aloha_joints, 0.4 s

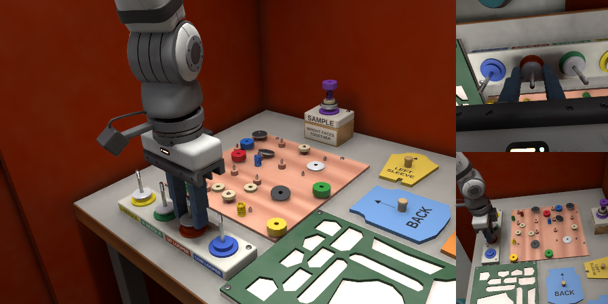R joints 8 33 130 1 17 23, 448 -54 41, 0 0 -100, 53 85 0, 30. Torso joints 526. Base. Camera 7 -243 368, 86 25 -45, 23 -97 -9
[0.141, 0.568, 2.276, 0.013, 0.298, 0.399, 0.28, 0.526, 0.000, 0.000, 0.000]

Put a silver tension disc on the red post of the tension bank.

[0.141, 0.585, 2.275, 0.014, 0.280, 0.398, 0.19, 0.526, 0.000, 0.000, 0.000]
